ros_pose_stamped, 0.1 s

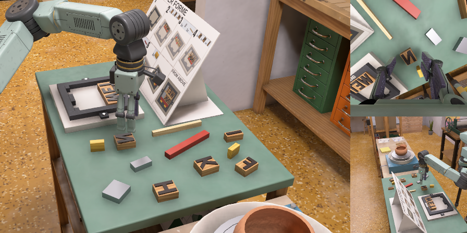R 612 -55 90, 0 1 -100, -64 -76 -1, 62. Base. Camera 253 -916 713, 41 73 -55, 88 -47 4
pose: {position: {x: 0.6123, y: -0.0549, z: 0.0903}, orientation: {x: -0.939, y: 0.343, z: 0.001, w: 0.005}}
gripper: {position: 0.0620}
base: {forward: 0.0000, left: 0.0000, turn_left: 0.000}

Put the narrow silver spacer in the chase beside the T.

pose: {position: {x: 0.6057, y: -0.1000, z: 0.0893}, orientation: {x: -0.861, y: 0.509, z: 0.001, w: 0.000}}
base: {forward: -0.0002, left: 0.0000, turn_left: 0.000}
